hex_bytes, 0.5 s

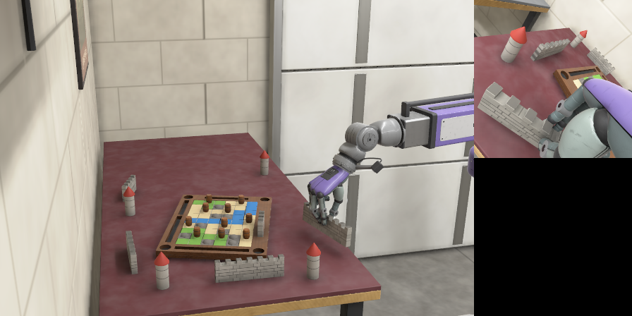R 224 605 1322, 0 100 0, -89 0 -45, 9, tips 15 34 122, 23 57 122, 7 58 123, -8 29 71, -16 31 62. Base. Camera 672, 0 32 95, 100 1 0

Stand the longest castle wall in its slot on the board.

7FD7FF57E800800800FFF80880F7F37FD80C7FD8008008008037F67C87FD8027DA800800800
